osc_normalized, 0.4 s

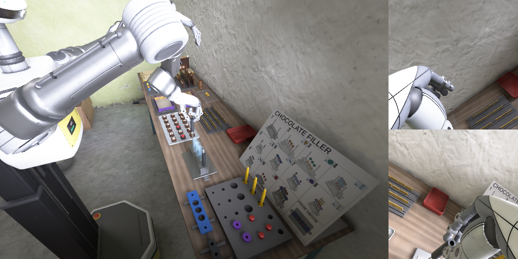R 580 -11 220, 4 1 -100, 99 -12 3, 6, tips 17 38 134, 26 60 136, 7 61 135, -11 47 60. L 656 251 472, 0 0 -100, -100 0 0, 104, tips 9 10 133, 25 -112 135, 6 -113 135, -11 -113 131. Base. Camera 371 -698 697, 24 76 -60, 94 -33 -4

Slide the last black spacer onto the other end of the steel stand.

[0.000, 0.000, -0.009, 0.000, 0.000, 0.000, 1.00, -0.006, 0.003, 0.001, 0.000, 0.000, 0.000, 0.000, 0.000, 0.000, 0.000, 0.000, 0.000, 0.000, 0.000, 0.000, 0.000, 0.000, 0.000, -1.00, 0.000, 0.000, 0.000, 0.000, 0.000, 0.000, 0.000, 0.000, 0.000, 0.000, 0.000, 0.000, 0.000, 0.000, 0.000]
